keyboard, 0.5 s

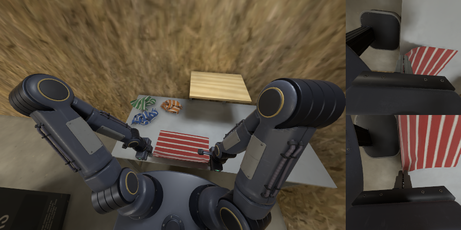R 215 698 186, -3 100 1, 13 -1 99, 2. L -136 699 239, 23 97 -2, 13 -1 99, 2. Base. Head 8 52. Camera 790, 0 79 61, 100 0 0

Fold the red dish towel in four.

R> x2 L> r1 w1
